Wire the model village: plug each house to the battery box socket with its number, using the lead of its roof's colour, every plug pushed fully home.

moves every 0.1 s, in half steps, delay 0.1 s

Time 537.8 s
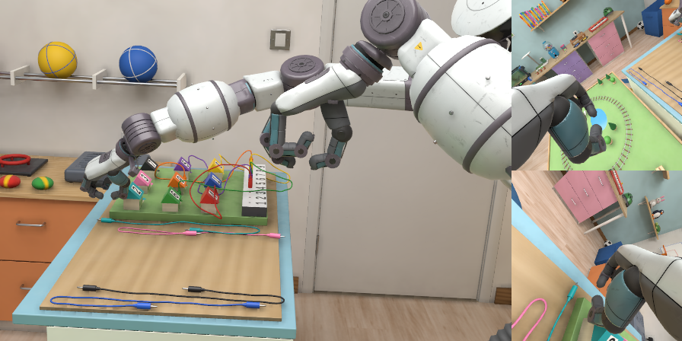C517 R405658687504588547400500508008t524538633i526578635m509555593e533574694 L522576497500600500600500491007t524461633i526421635m509446593e620581429

R497542475
R499550494
R501550512
R503544525e500522498
R504538521
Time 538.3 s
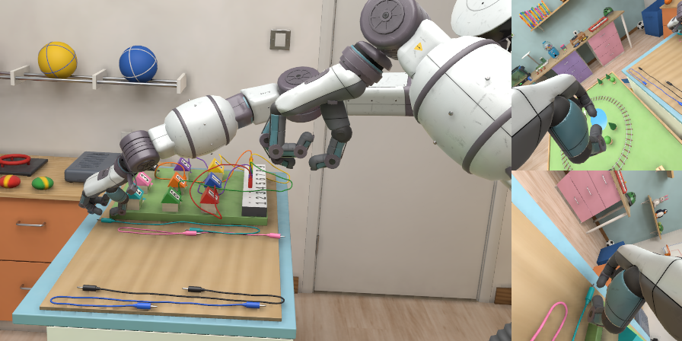C517 R405670687504588547400500508008t524538633i526578635m509555593e533581690 L522576497500600500600500491007t524461633i526421635m509446593e620581429

R500524514
R503524508
R500520498i499502502
R499520488
R499518478i499503503
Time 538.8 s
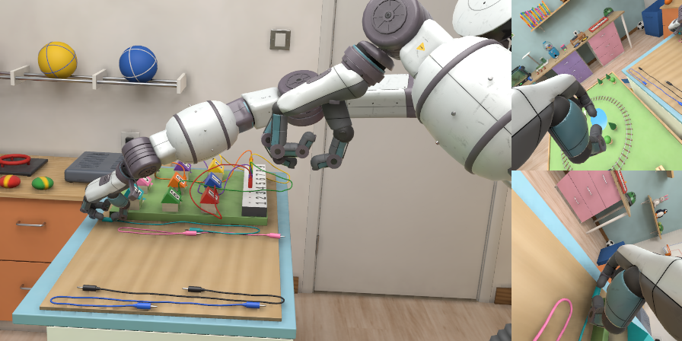C517 R405672686503588547400500508008t523538633i527577634m509555593e533583689 L523576497500600500600500491007t524461633i526421635m509446593e620581429

R499514474t501501501
R498506468
R497506459
R496506461
R498504470
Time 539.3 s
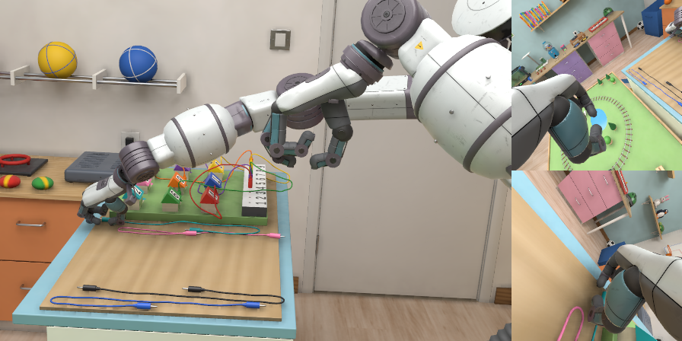C517 R404673680504588547400500509008t524539634i526579636m509555593e531584685 L522576497500600500600500491007t524461633i526421635m509446593e620581429

R498492482
R500478496e498478504
R501456508i500499500
R500442514i500499499
R503442512
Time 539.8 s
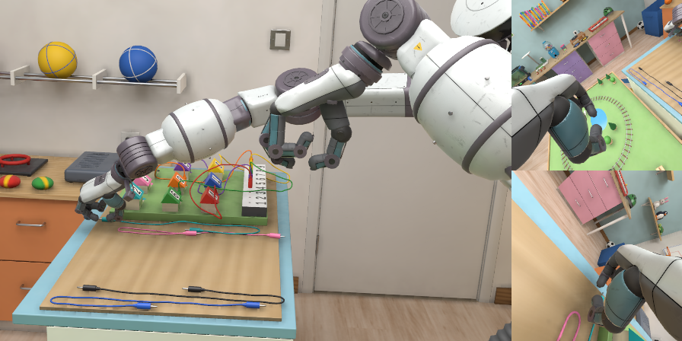C517 R404665679504588547400500508008t524539634i526579636m509555593e531579687 L522576497500600500600500491007t524461633i526421635m509446593e620581429

R502450514
R501470506
R500488504
R500502500
hold
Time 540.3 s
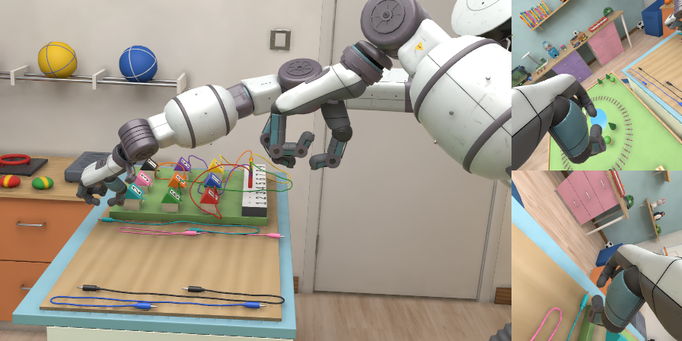C517 R404659681504588547400500508008t524539634i526579636m509555593e532575690 L522576497500600500600500491007t524461633i526421635m509446593e620581429

hold
R500480500
R500456500e501466506
R500432500
R500424500
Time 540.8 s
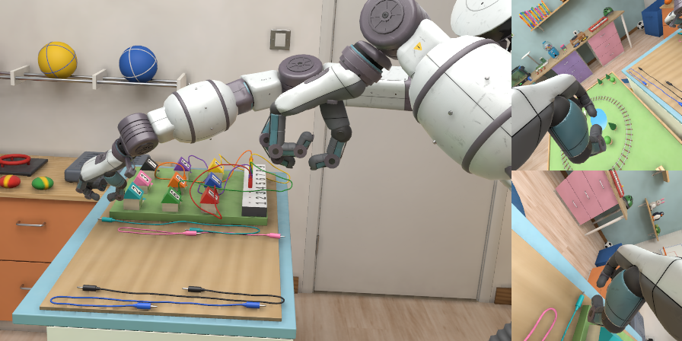C517 R404651681504588547400500508008t524539634i526579636m509555593e532570691 L522576497500600500600500491007t524461633i526421635m509446593e620581429

R500424498
R500428500
R500436500
R500446502e502468502
R500468500
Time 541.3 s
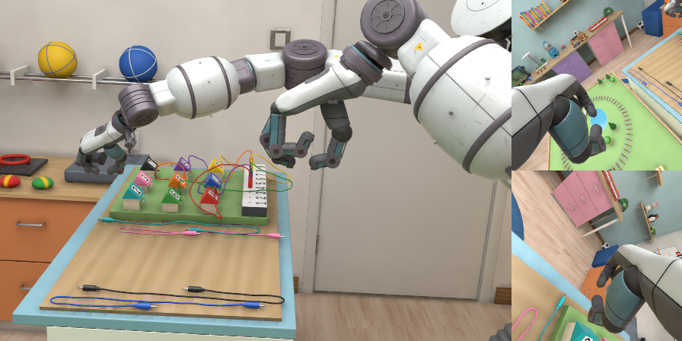C517 R404634681504588547400500508008t524539634i526579636m509555593e534561694 L522576497500600500600500491007t524461633i526421635m509446593e620581429

hold
hold
R498502502
hold
hold
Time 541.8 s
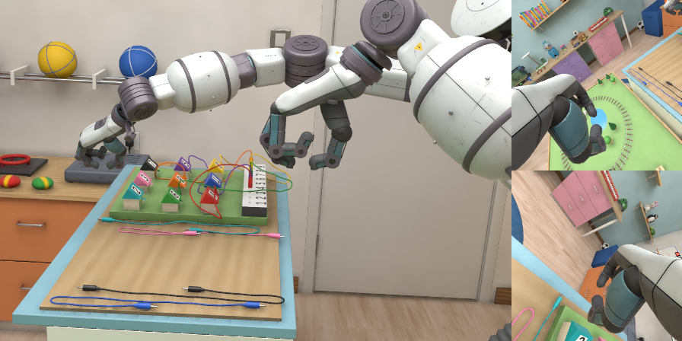C517 R404633681504588547400500508008t524539634i526579636m509555593e534560694 L522576497500600500600500491007t524461633i526421635m509446593e620581429

B501497500
B503494500
B505491500
B507488500
B509485500
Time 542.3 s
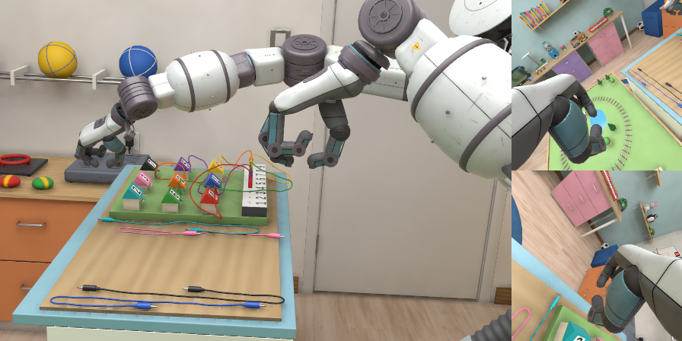C517 R403632684504588547400500508008t524539634i526579636m509555593e532560697 L521576501500600500600500491007t524461633i526421635m509446593e619581432

B511482500
B512479500
B513476501
B515473501
B516471500
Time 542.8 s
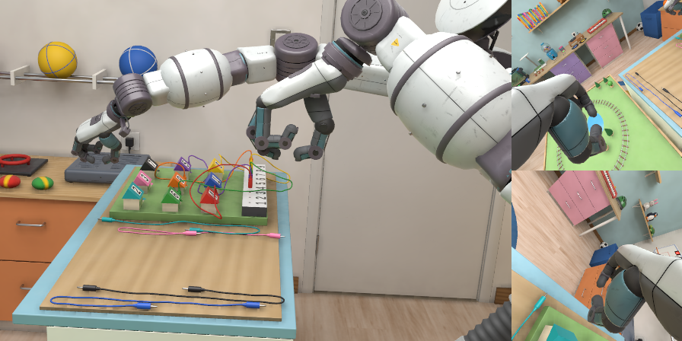C517 R398632695504588547400500508008t524539634i526579636m509555593e527560708 L516576512500600500600500491007t524461633i526421635m509446593e614581444

B518469500
B519467500
B520465501
B521463500
B522461500
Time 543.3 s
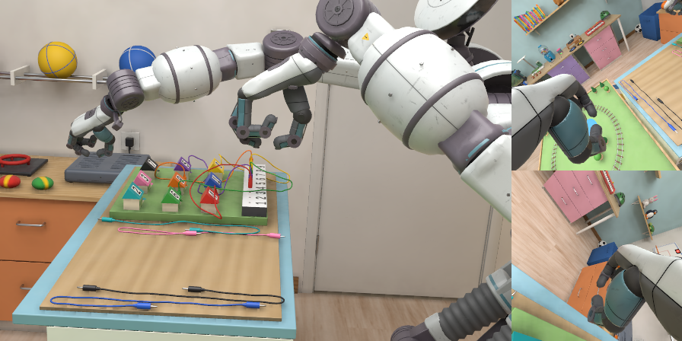C517 R389633712504588547400500508008t524539634i526579635m509555593e519560726 L507576529500600500600500491007t524461633i526421635m509446593e606581461

B522460500
B523459501
R500500500 B523459501
B524458501
B524457500
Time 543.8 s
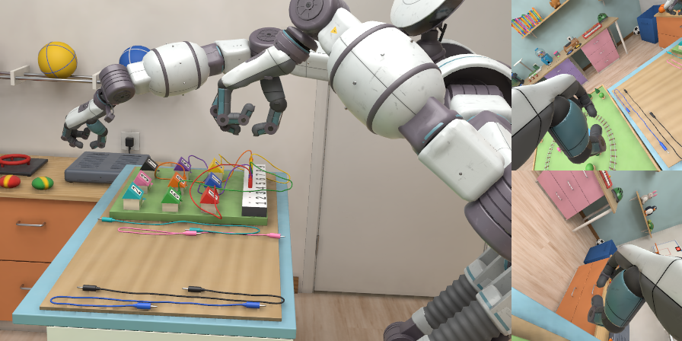C517 R379633734504588547400500508008t524539634i526579636m509555593e509560747 L498576551500600500600500491007t524461633i526421635m509446593e596581483

B524457500
B524457500
B524458501
B524458501
B523459501
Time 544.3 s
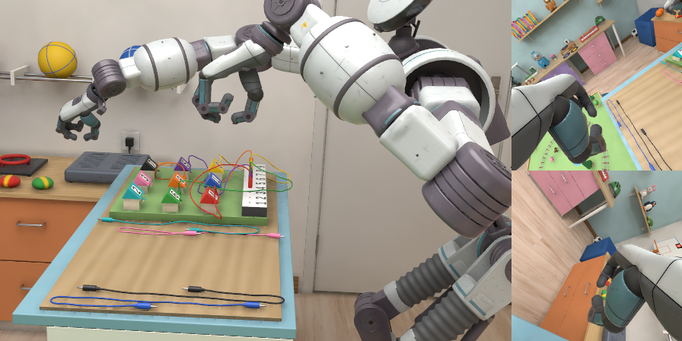C517 R369633756504588547400500508008t524539634i526579636m509555593e498560770 L487576573500600500600500492007t524461633i526421635m509446593e586581505

B522460500
B522462500
B521463500
B520464500
B519466500
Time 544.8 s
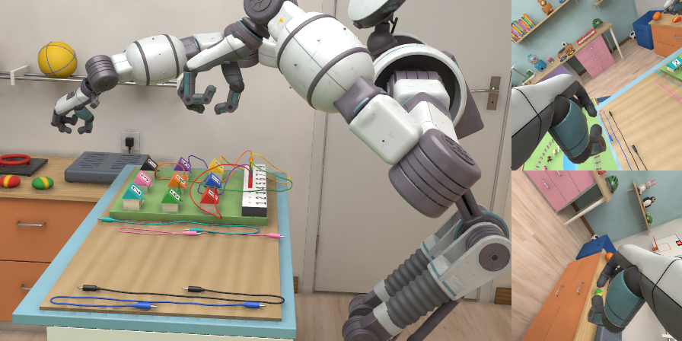C517 R359633776504588547400500508008t524539634i526579636m509555593e489560790 L478576593500600500600500492007t524461633i526421635m509446593e577581526

B518469501
B517471501
B515473500
B513476500
B512479500
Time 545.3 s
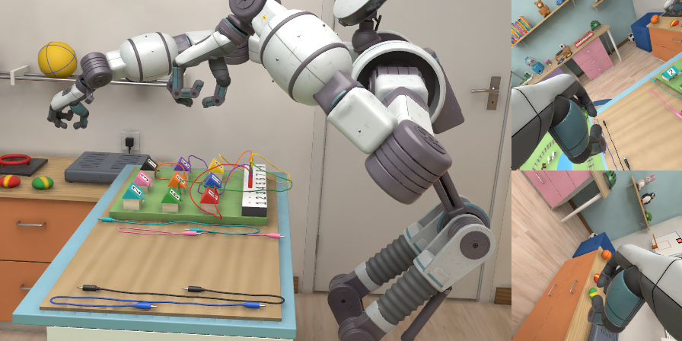C517 R352633791504588547400500508008t524539634i526579636m509555593e482560805 L471576608500600500600500492007t524461633i526421635m509446593e570581541

B511481500
B509484500
B507487500
B505491500
B504494500
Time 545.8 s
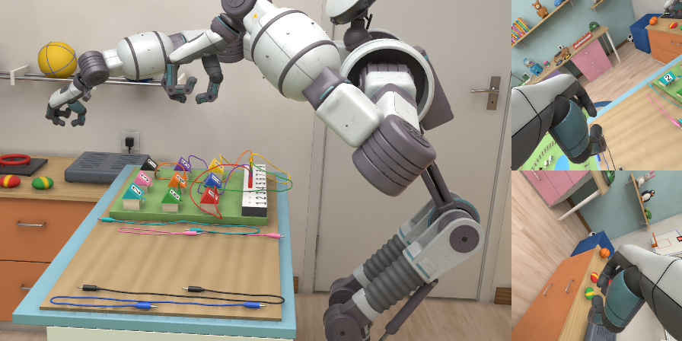C517 R348633799504588547400500508008t524539634i526579636m509555593e478560812 L467576616500600500600500492007t524461633i526421635m509446593e566581548

hold
hold
hold
hold
hold
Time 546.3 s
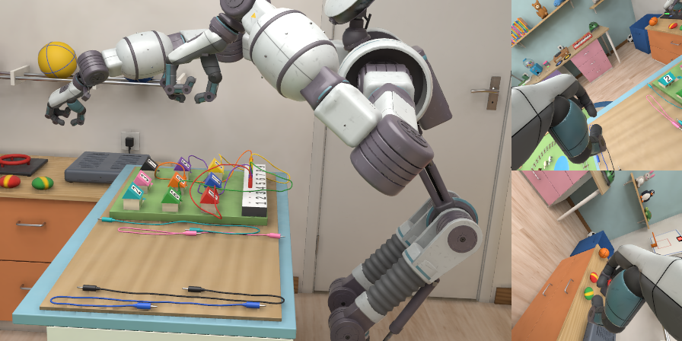C517 R348632799504588547400500507008t524539634i526579636m509555593e477560813 L467576616500600500600500492007t524461633i526421635m509446593e566581549

hold
hold
hold
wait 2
B499497500
B498492500
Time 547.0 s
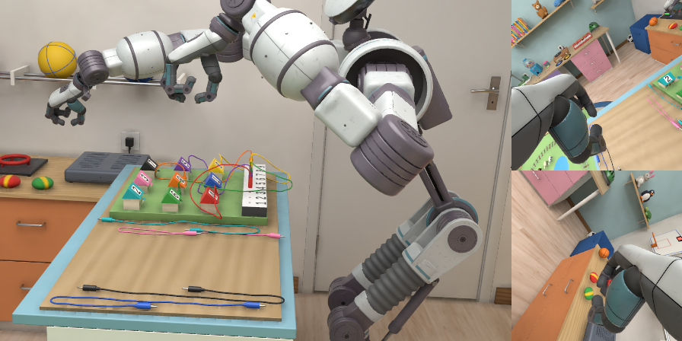C517 R348633799504588547400500507008t524539634i526579636m509555593e477560813 L467576617500600500600500492007t524461633i526421635m509446593e566581549

B496486500
B494481500
B493476500
B492472500
B490468500
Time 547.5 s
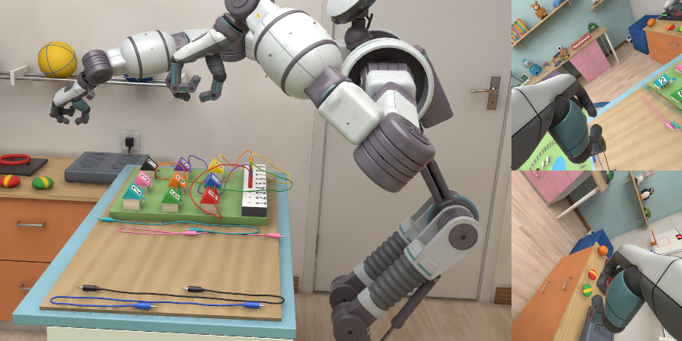C517 R351632807504588547400500508008t524539634i526579636m509555593e481560823 L470576625500600500600500492007t524461633i526421635m509446593e570581559

B489465499
B489463499
B489462500
B488461500
B488460500
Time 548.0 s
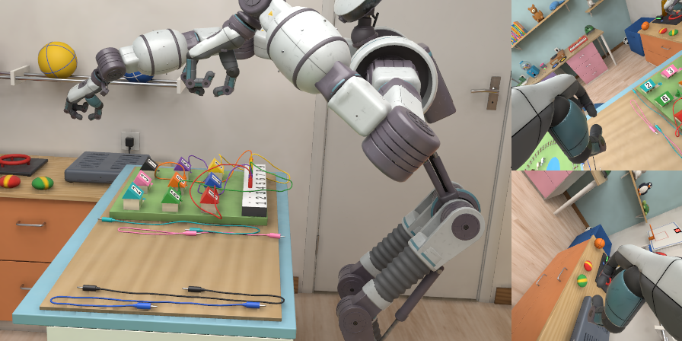C517 R358633826504588547400500508008t524539634i526579636m509555593e488560841 L477576643500600500600500492007t524461633i526421635m509446593e577581577

B488461500
B489462500
B490464499
B491467499
B491471500
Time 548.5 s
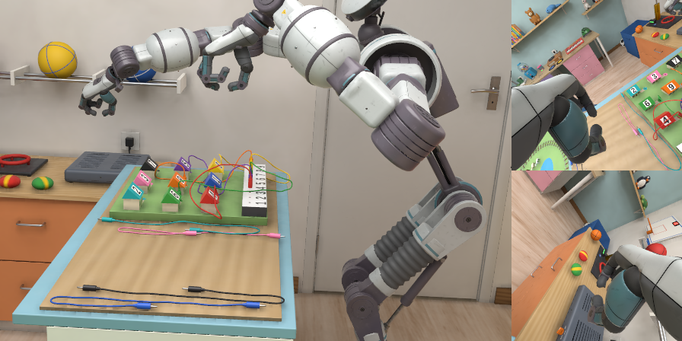C517 R366632845504588547400500508008t524539634i526579636m509555593e495560860 L484576662500600500600500492007t524461633i526421635m509446593e583581596

B492475500
B494480500
B496485500
B497490500
hold
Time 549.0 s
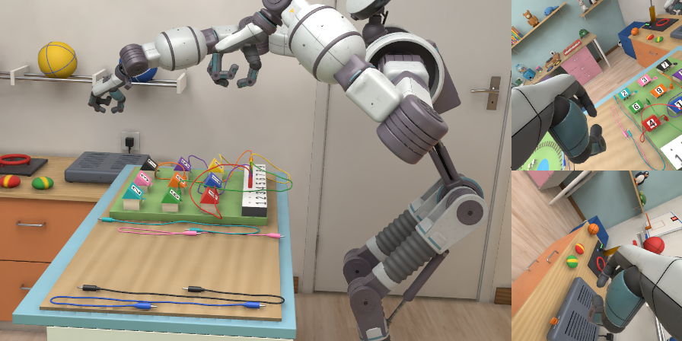C517 R370632855504588547400500508008t524539634i526579636m509555593e499560869 L488576673500600500600500492007t524461633i526421635m509446593e587581605

hold
hold
hold
hold
hold
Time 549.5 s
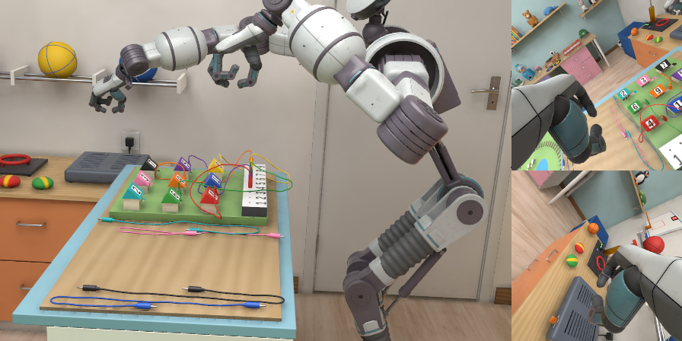C517 R370632855504588547400500508008t524539634i526579636m509555593e499560869 L488576673500600500600500492007t524461633i526421635m509446593e587581605

hold
hold
hold
R497476510 L494526497502492500500
R493454523 L490552497504484500500
